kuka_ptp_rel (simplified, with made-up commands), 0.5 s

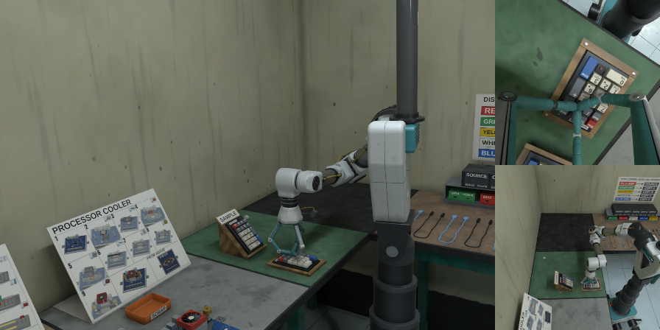R joints 42 47 -72 137 53 -99 3, 362 -127 6, 0 0 -100, 19 98 0, 0, tips 0 -7 167, 6 2 167, -6 3 167. Torso joints 385. Base. Camera -156 1266 724, 42 -88 -24, -91 -42 -6

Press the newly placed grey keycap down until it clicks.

PTP_REL {A1 0.68, A2 0.07, A3 0.66, A4 0.91, A5 1.21, A6 -0.98, A7 0.52}
GRIP(0.4)
SET_thumb({thumb_x 0.0, thumb_y 5.3, thumb_z -5.1})
SET_index({index_x -6.4, index_y -4.7, index_z -5.1})
SET_middle({middle_x 6.6, middle_y -3.9, middle_z -5.0})
